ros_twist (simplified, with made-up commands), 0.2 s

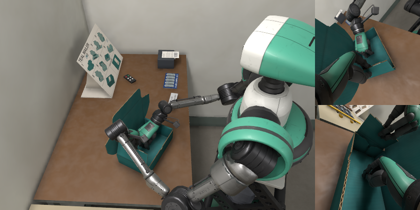R 454 40 15, 7 17 -98, 41 89 18, 0, tips 15 53 117, 24 44 123, 4 45 118, -10 42 60, -22 41 54. L 463 152 128, -2 20 -98, -6 98 20, 0, tips 15 -38 123, 23 -48 125, 7 -51 125, -10 -42 56, -22 -42 51. Base. Camera 107 677 1028, 29 -65 -71, -92 -39 -2

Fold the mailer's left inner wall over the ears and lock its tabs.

right_twist: {linear: {x: 0.000, y: 0.000, z: 0.000}, angular: {x: 0.00, y: 0.00, z: 0.00}}
right_gripper: {position: 0.000}
right_thumb: {thumb_x: 0.000, thumb_y: 0.000, thumb_z: 0.000}
right_index: {index_x: 0.000, index_y: 0.000, index_z: 0.000}
right_middle: {middle_x: 0.000, middle_y: 0.000, middle_z: 0.000}
right_ring: {ring_x: 0.000, ring_y: 0.000, ring_z: 0.000}
right_little: {little_x: 0.000, little_y: 0.000, little_z: 0.000}
left_twist: {linear: {x: -0.002, y: -0.033, z: 0.000}, angular: {x: 0.00, y: 0.00, z: 0.00}}
left_gripper: {position: 0.000}
left_thumb: {thumb_x: 0.000, thumb_y: 0.000, thumb_z: 0.000}
left_index: {index_x: 0.000, index_y: 0.000, index_z: 0.000}
left_middle: {middle_x: 0.000, middle_y: 0.000, middle_z: 0.000}
left_ring: {ring_x: 0.000, ring_y: 0.000, ring_z: 0.000}
left_little: {little_x: 0.000, little_y: 0.000, little_z: 0.000}
cmd_vel: {linear: {x: 0.000, y: 0.000}, angular: {z: 0.00}}
